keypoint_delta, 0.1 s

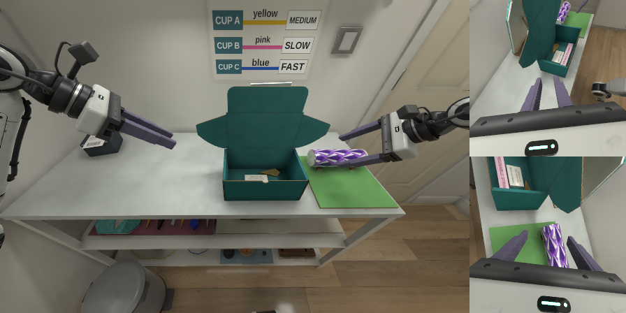R 371 351 407, -41 78 47, 34 -35 88, 100. L -173 245 329, 60 73 32, 48 0 -88, 30. Base. Head -4 43. Camera 499, 0 68 73, 100 0 0

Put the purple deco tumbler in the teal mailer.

R530513523514507483475500491 L500500500 B500500500 E499500
